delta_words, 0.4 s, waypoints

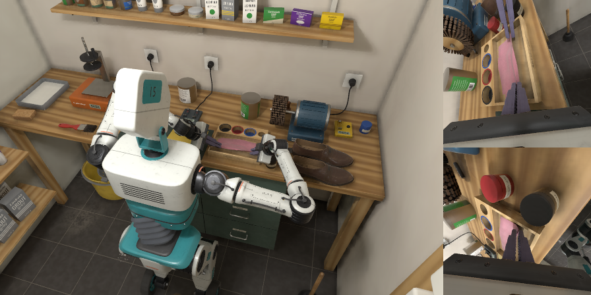R 128 1112 1038, -33 74 58, -24 53 -81, 7. L -46 1112 1090, 59 75 30, -25 52 -82, 3. Base. Camera 1149, -2 72 69, 100 3 0

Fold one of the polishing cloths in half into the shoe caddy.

R left 1 down 1 near 6 tipaway 0 open 16 L left 2 down 1 near 6 tipaway 0 open 16 B500500500
